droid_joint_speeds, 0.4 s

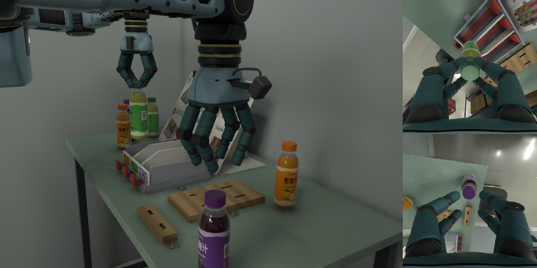R joints 94 103 -96 125 -92 89 14, 332 -424 225, 0 0 -100, -99 -13 0, 30, tips 18 -23 131, 19 23 131, -19 23 131, -19 -23 131. L joints 84 35 -78 115 -91 101 34, 396 83 271, -1 1 -100, 71 -70 -1, 8, tips 19 12 130, 19 -12 131, -19 -11 130, -19 12 131. Torso joints 769. Base. Camera 63 -836 397, 49 83 -27, 86 -50 1

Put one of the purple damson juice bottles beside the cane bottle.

[0.00, 0.00, 0.00, 0.01, 0.00, 0.00, 0.01, 0.73, 0.000, 0.000, 0.000, 0.000, 0.000, 0.000, 0.000, 0.000, 0.000, 0.000, 0.000, 0.000, -0.02, -0.18, -0.04, -0.14, -0.06, -0.03, 0.22, 1.00, 0.000, 0.000, 0.000, 0.000, 0.000, 0.000, 0.000, 0.000, 0.000, 0.000, 0.000, 0.000, 0.000, 0.000, 0.000, 0.000]
